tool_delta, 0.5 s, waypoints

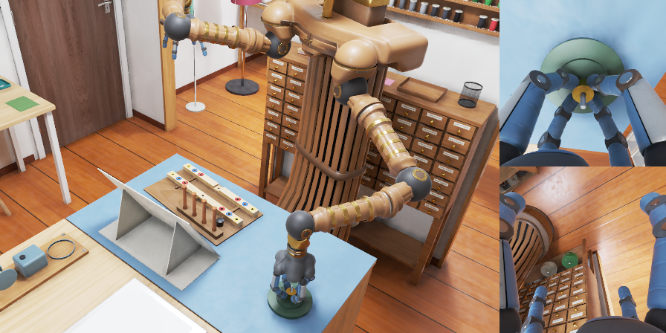R -278 881 2222, -1 100 0, 34 1 94, 195, tips 0 -110 179, 109 0 179, 0 109 179, -109 0 179. L 194 1160 959, 2 100 0, 93 -1 37, 24, tips 0 22 179, 22 0 178, 0 -22 178, -22 0 178. Base. Camera 1204, 3 58 81, 100 -5 0

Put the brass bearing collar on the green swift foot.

R500500500500500500500 L500499504500500500485t499485492i479503488m501520489r521499488
